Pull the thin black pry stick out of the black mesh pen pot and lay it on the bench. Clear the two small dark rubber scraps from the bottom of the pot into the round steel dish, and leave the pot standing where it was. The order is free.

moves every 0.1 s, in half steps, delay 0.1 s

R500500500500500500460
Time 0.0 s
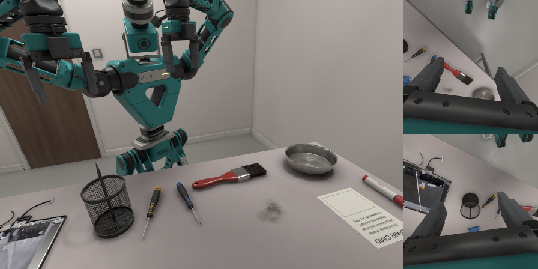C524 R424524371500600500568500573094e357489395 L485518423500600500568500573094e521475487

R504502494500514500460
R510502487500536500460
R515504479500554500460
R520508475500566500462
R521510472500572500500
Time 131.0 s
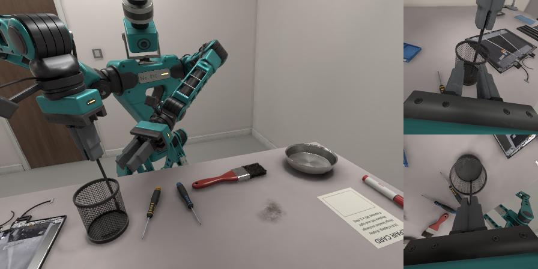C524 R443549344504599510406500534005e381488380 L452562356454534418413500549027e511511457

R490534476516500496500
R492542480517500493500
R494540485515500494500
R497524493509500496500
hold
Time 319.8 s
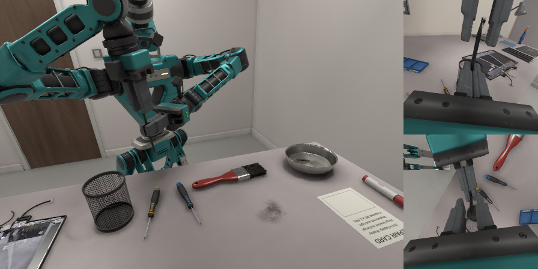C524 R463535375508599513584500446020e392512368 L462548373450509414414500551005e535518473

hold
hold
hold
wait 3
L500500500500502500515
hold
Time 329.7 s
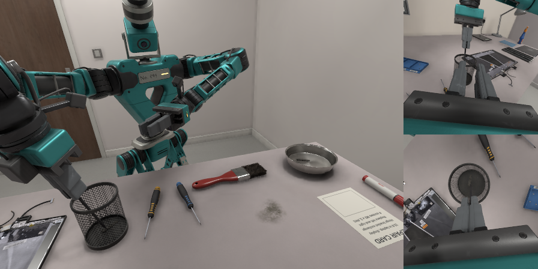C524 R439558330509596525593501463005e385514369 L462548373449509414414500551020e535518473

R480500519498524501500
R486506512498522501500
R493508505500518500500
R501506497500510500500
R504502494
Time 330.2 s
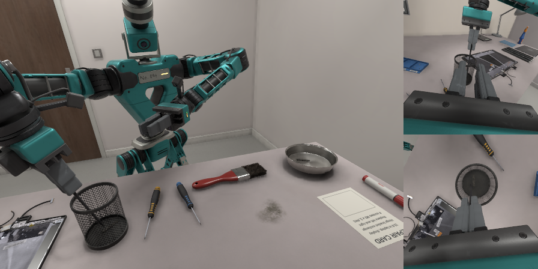C524 R436559332513597522585501448005e377516371 L462548373449509414414500551020e535518473

R509500490500494500500
R511500489500486500500
hold
hold
R494500496
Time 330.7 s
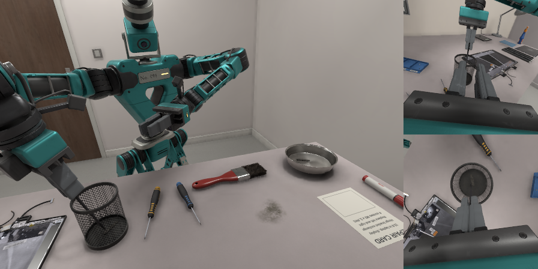C524 R438559330511597523588501453005e381516370 L462548373449509414414500551020e535518473

R492500490
R499500487
R508500488
R508502493
R506502498
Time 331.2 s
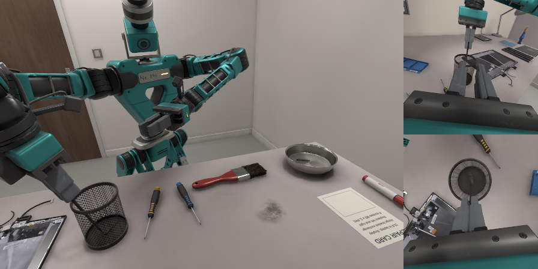C524 R438559328511597523588501453005e383515369 L462548373449509414414500551020e535518473

hold
hold
hold
R499502498500498500500
R499504498
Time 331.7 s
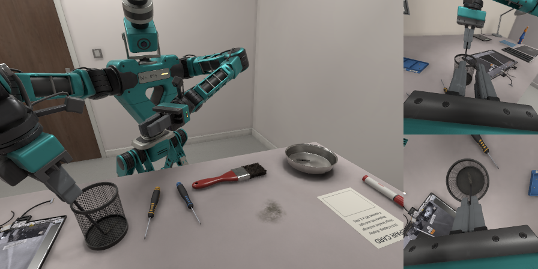C524 R438559328511597523588501453005e384515369 L462548373449509414414500551020e535518473

hold
R500504500
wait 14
R499502498
R499498498500498500500
R502498499502498499500
R503500501506500498500
R501504502509500496500
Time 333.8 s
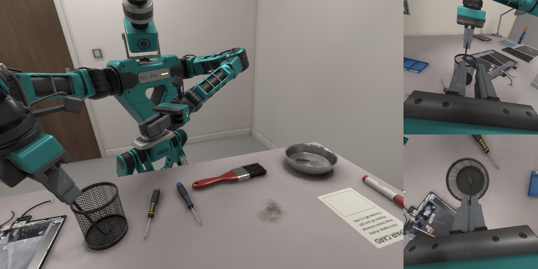C524 R439559327512596525589501454005e385515369 L462548373449509414414500551020e535518473

R501504502509500496500
hold
hold
hold
hold
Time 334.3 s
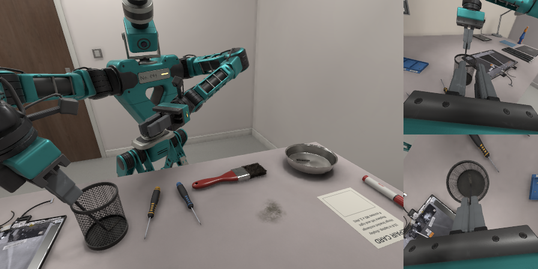C524 R439559328513595529589502454005e386516369 L462548373449509414414500551020e535518473

hold
R503500501
R503498503
R502496506502502499500
R500494504
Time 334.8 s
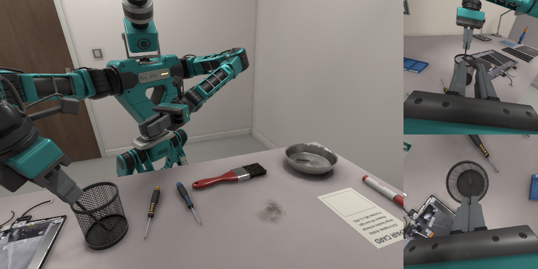C524 R439559328514595529589502454005e385516369 L462548373449509414414500551020e535518473

R499492503502502499500
R500488504504502499500e499490503
R500486506505504496500
R503484507505504496500
R507480517507502497500
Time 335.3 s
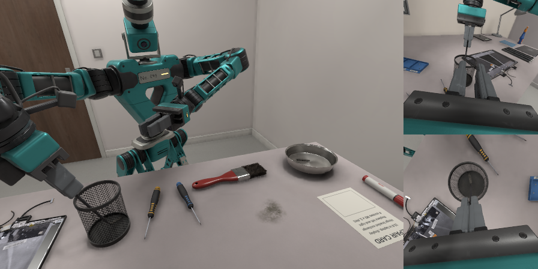C524 R439556329517593531587501451005e385514369 L462548373449509414414500551020e535518473

R512478525509502496500
R511484522507502497500
R506490515
R504496509502500499500
R503498507502500499500
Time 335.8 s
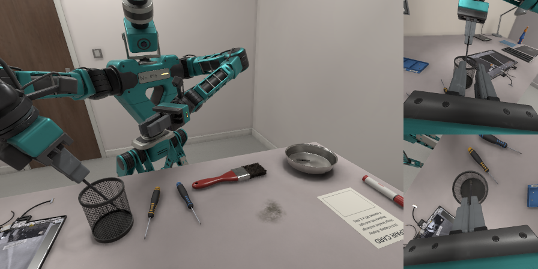C524 R442552334519591536587502450005e384514369 L462548373449509414414500551020e535518473

hold
hold
R500500500
hold
hold
R501500504
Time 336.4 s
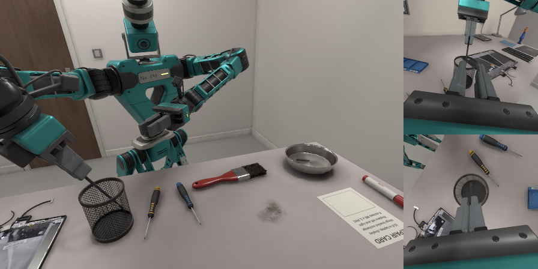C524 R442552335519591537587502450005e384514370 L462548373449509414414500551020e535518473

R505498507
R506498509
R506500510499498498500
R504500511
R504500511
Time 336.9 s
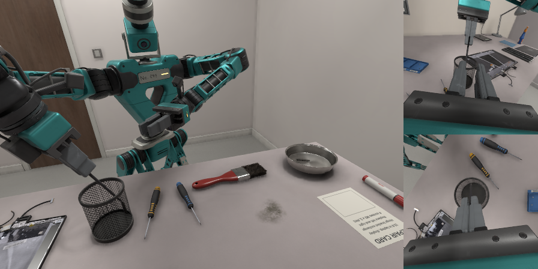C524 R443551338520591537587501451005e382514370 L462548373449509414414500551020e535518473

R505500507
hold
hold
hold
R501500502
hold
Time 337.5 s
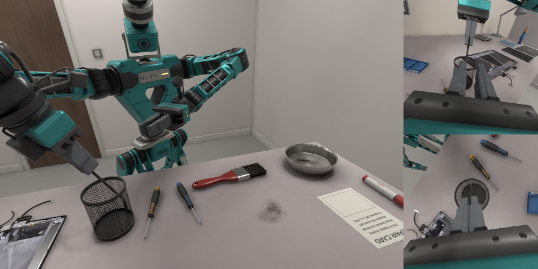C524 R444551339520591537587501451005e382514370 L462548373449509414414500551020e535518473

R501500502
R501500502
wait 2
R501498502
hold
R500496500
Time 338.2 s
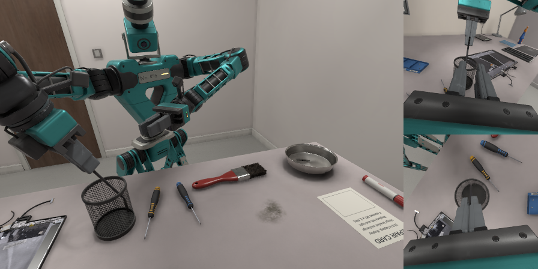C524 R444551339520591537587501451005e382514370 L462548373449509414414500551020e535518473

R499496498
R498498494
R496502489
R496508489
R498512494
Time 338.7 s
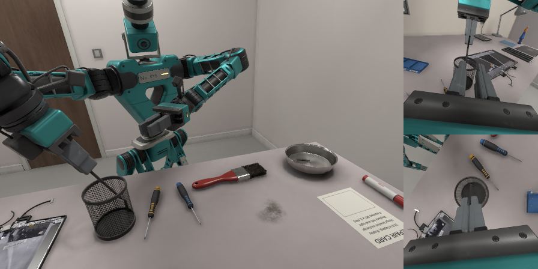C524 R443551337520591537587501451005e383514370 L462548373449509414414500551020e535518473

R499508498
hold
hold
R502498506497502503500
R505496513493504505500
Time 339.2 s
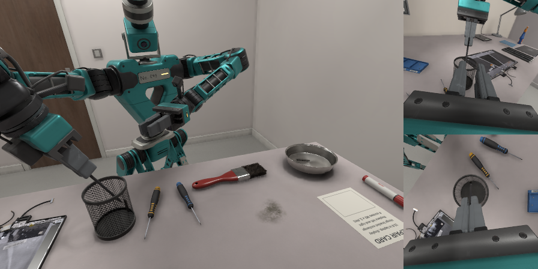C524 R443552338519592535586502450005e382514370 L462548373449509414414500551020e535518473

R505496513494504502500
R504498509
R502500506
R501498504
R501496502
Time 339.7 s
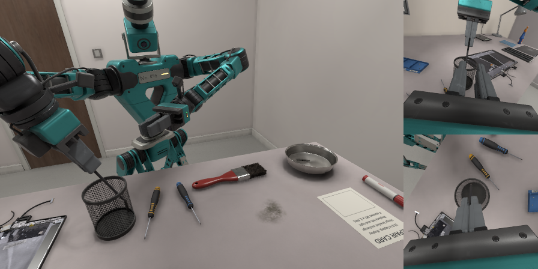C524 R444551340519592533586501449005e381514370 L462548373449509414414500551020e535518473

R500496500
R500496500
hold
hold
hold
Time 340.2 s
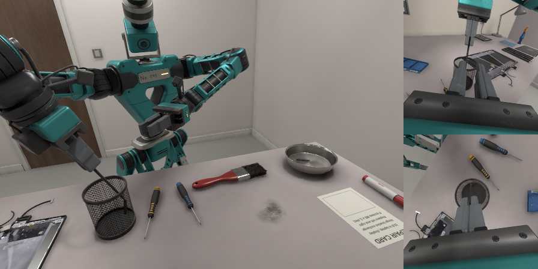C524 R444551340519592533586501449005e381514370 L462548373449509414414500551020e535518473

R499500496
R497500493
R496500491498500501500
R494498490496500501500
R494498490497500503500
R494498491497500503500
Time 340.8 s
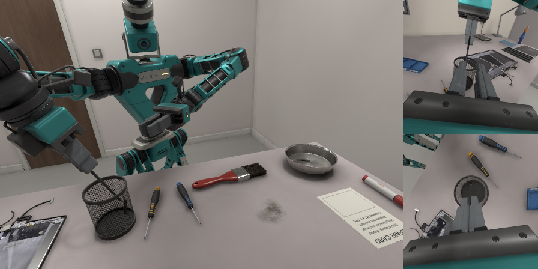C524 R443550338518593532586501448005e382514370 L462548373449509414414500551020e535518473

R498500494
hold
hold
R506504509503498497500
R510508515505496496500
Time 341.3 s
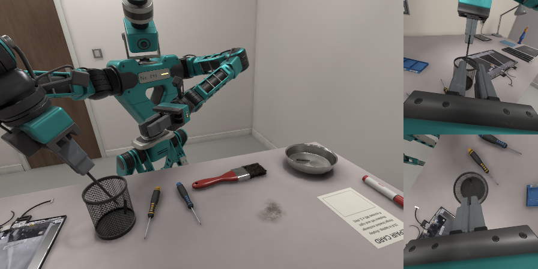C524 R443550337517593531586501449005e382514370 L462548373449509414414500551020e535518473

R508506514
R506502510502500499500
R503498507
hold
R501496502
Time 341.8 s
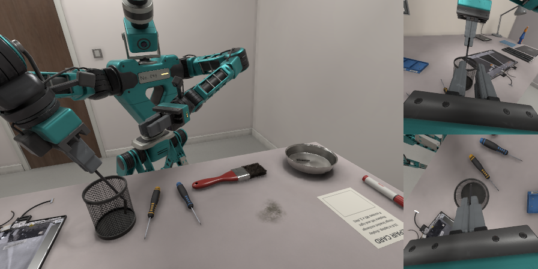C524 R445551340518592533586501450005e381514370 L462548373449509414414500551020e535518473

hold
R501496502
hold
hold
R499500498
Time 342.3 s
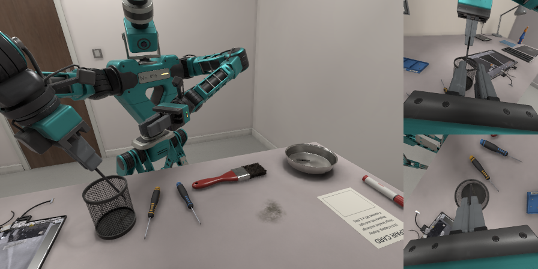C524 R445550340518592534586501450005e381514370 L462548373449509414414500551020e535518473

R499500496
R497500493
R496500489498500501500
R494500490496500501500
R494498490497500503500
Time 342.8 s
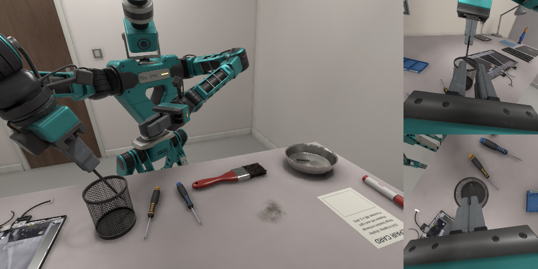C524 R444550338518593533587501450005e382514370 L462548373449509414414500551020e535518473

R494498491497500503500
R498500494
hold
hold
hold
hold
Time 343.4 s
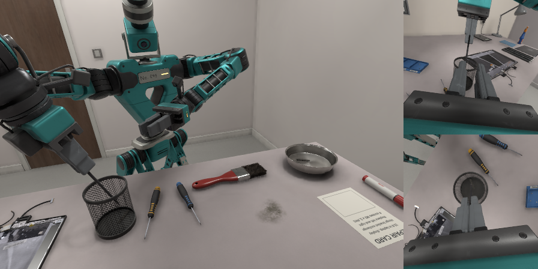C524 R443550337516594531586502450005e382514370 L462548373449509414414500551020e535518473

hold
R503498501
hold
R500500500
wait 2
R509508501493498503500
R518518501485496506500e503492501
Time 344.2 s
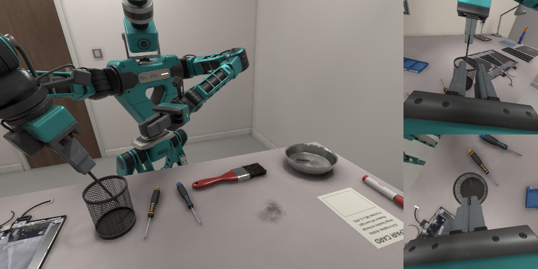C524 R444551337515595528587501451005e383514370 L462548373449509414414500551020e535518473

R521526504482492509500
R518530508480492510500
R512528508483494507500
R507520506491496504500
R501510504496496501500
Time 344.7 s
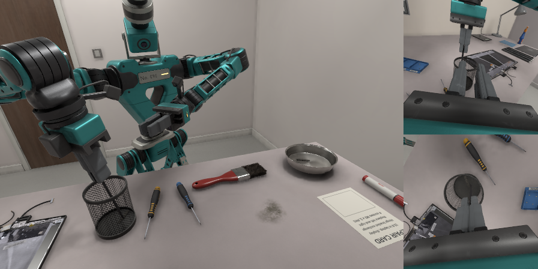C524 R448558339507599515590501456005e383513370 L462548373449509414414500551020e535518473

R498504501498494501500
R493500499500488500500
R489500500500480500500
R488500503500476500500
R489500504500474500500
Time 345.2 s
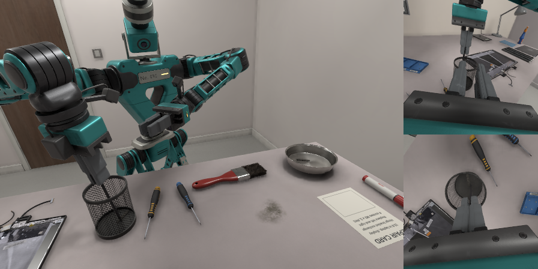C524 R446558339505599516595500469005e382514370 L462548373449509414414500551020e535518473

R490500506500470500500
R490500508500470500500
R492500507500472500500
R494500507503474501500
R498494501504480500500
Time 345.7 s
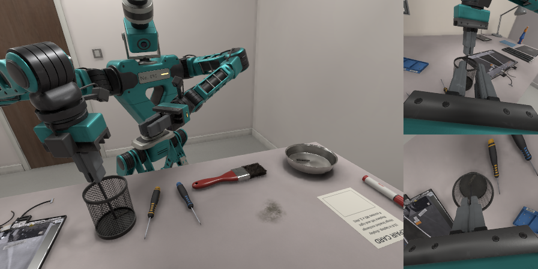C524 R444558341500599517600501496005e382514370 L462548373449509414414500551020e535518473

R505490496508488499500
R508494499513490501500
R511500506516490502500
R515502509513492501500
R515504509509492501500
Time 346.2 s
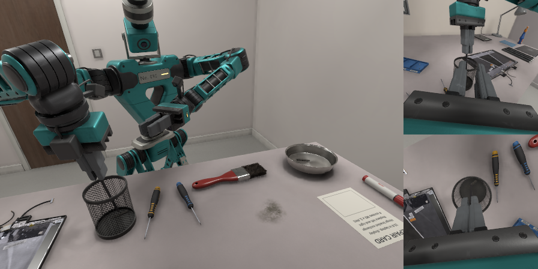C524 R446557341497596528600501506005e388514369 L462548373449509414414500551020e535518473

R509504507
hold
hold
hold
R499502507496500500500
R497504514489500500500
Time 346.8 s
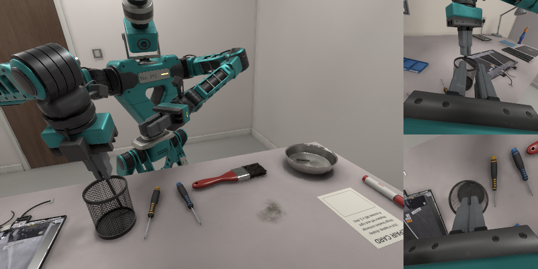C524 R447558343497596529600501509005e388514368 L462548373449509414414500551020e535518473

R499502513488500498500
R502502510490500497500e483494505
R502502506491500499500
R504498505491500499500
R507498501493500499500
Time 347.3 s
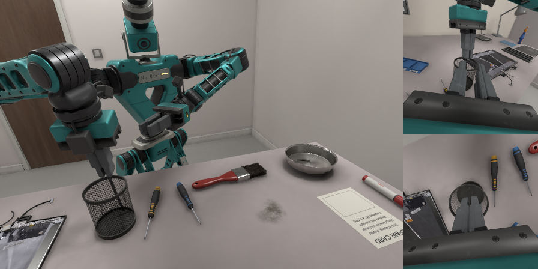C524 R448558346498598518600501509005e384513370 L462548373449509414414500551020e535518473

R511500496
R513500488
R510500483498500501500
R505500481
R501500480
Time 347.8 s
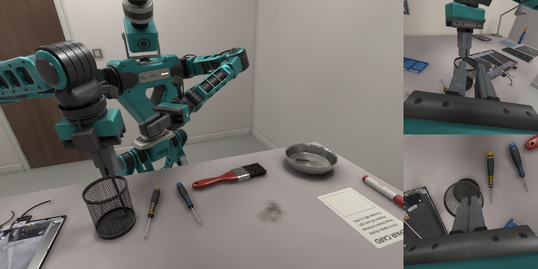C524 R450558342498599516600501509005e387512369 L462548373449509414414500551020e535518473

R498500479
R496500480
R493500481
R491500484
R490500487
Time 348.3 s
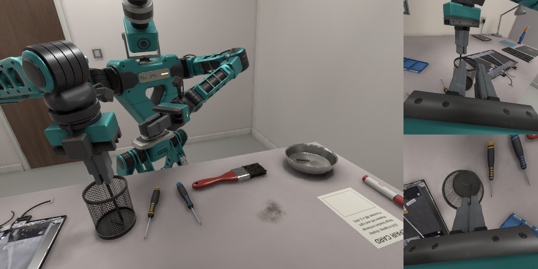C524 R449558337498599516600501509005e389513369 L462548373449509414414500551020e535518473

R492500490
R495496498496500500500
R500494504491502499500
R500492506486502497500
R499492503481504497500
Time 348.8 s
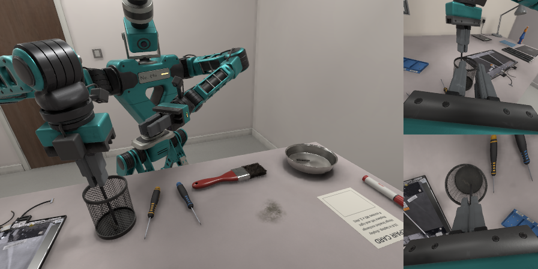C524 R448557337499600510600500508005e386512369 L462548373449509414414500551020e535518473

R491496499480504497500
R488498496482504499500
R491500495488502498500
R498502494
R500502494498500501500
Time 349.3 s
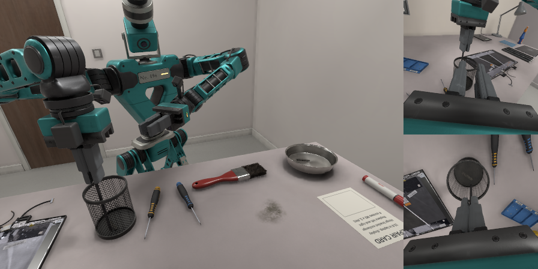C524 R446557336501600496600499505005e380513371 L462548373449509414414500551020e535518473

R501500491
R502500488
R501500487
R501500487
R502500488
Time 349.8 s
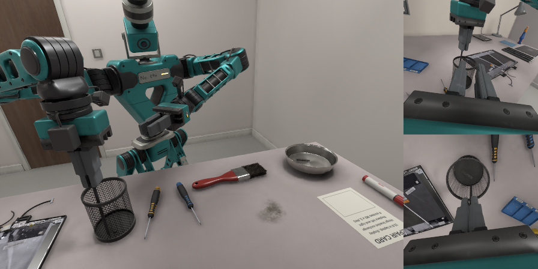C524 R446557333500600496600500505005e382513370 L462548373449509414414500551020e535518473

R502500488
R502500488
R501500491
hold
R500498500504498500500
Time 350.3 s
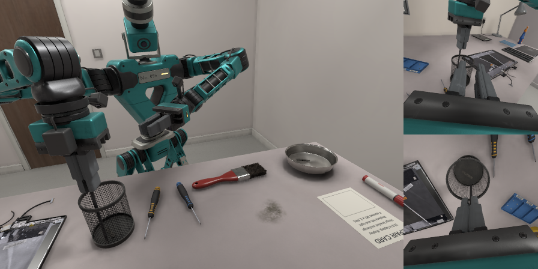C524 R446557330500600496600500505005e383513370 L462548373449509414414500551020e535518473

R499496503511496500500
R491496506518492501500
R486498508525488503500
R480504510528486506500
R478506511526488505500
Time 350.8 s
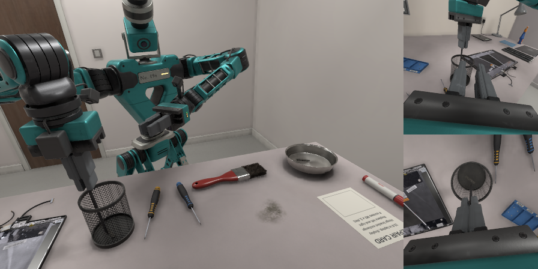C524 R443556332498599515599500514005e387513369 L462548373449509414414500551020e535518473

R486504508514492503500
hold
hold
hold
hold
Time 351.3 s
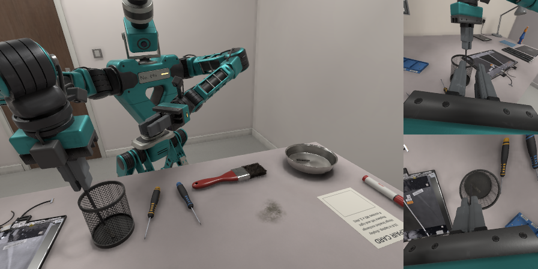C524 R441557333496598521598501518005e388513369 L462548373449509414414500551020e535518473

R501500491497498499500
R500502485493496499500
R501506491493496499500
R502508499496496500500
R503506503497494499500
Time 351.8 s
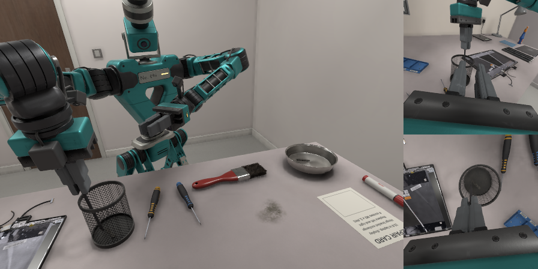C524 R442558331496599517598501521005e388513369 L462548373449509414414500551020e535518473

R506502509500492500500e499492503
R509500511500490500500
R511500511500488500500
R511500511500486500500
R510500509500486500500
